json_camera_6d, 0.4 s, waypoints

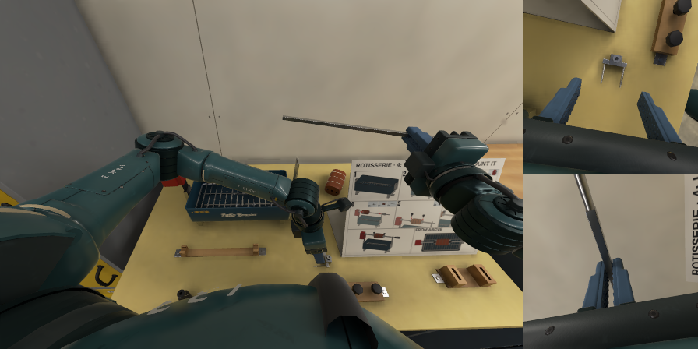R 312 -81 394, 7 -69 72, 0 72 69, 8. L 148 189 513, 32 69 65, -1 69 -73, 72. Base. Head 18 44. Camera 590, 0 -72 -69
{"right": {"position": [0.312, -0.081, 0.394], "rotation": [0.998, 0.047, -0.050, 0.001, 0.720, 0.694], "gripper": 0.008}, "left": {"position": [0.148, 0.189, 0.513], "rotation": [0.947, -0.229, -0.228, -0.009, 0.686, -0.727], "gripper": 0.072}, "base": [0.000, 0.000, 0.000], "head": [0.313, 0.768]}

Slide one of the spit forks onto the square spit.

{"right": {"position": [0.312, -0.081, 0.394], "rotation": [0.998, 0.048, -0.048, -0.002, 0.727, 0.687], "gripper": 0.000}, "left": {"position": [0.178, 0.218, 0.526], "rotation": [0.944, -0.233, -0.232, -0.008, 0.688, -0.725], "gripper": 0.072}, "base": [0.000, 0.000, 0.000], "head": [0.312, 0.767]}
